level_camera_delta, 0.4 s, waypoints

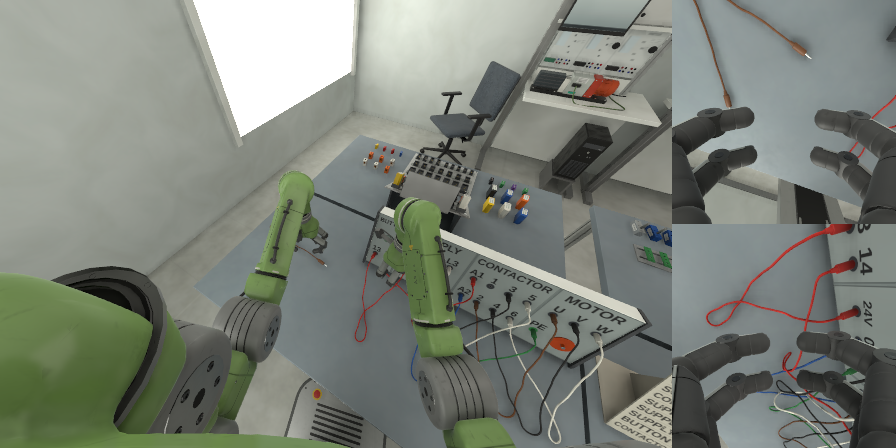R 173 610 315, 0 100 0, 71 0 70, 20, tips 18 -18 130, 18 18 130, -18 18 130, -18 -18 130. L -95 608 405, 0 100 0, 99 0 -11, 46, tips 18 31 131, 18 -31 131, -18 -31 130, -18 31 131. Base. Head 14 50. Camera 1664, 0 77 64, 100 0 0

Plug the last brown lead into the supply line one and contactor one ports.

R499500500500500500499t500499501i500500500m500501500r500499500 L499500500500500500501t500501500i500500500m500500500r500500500 B524576580
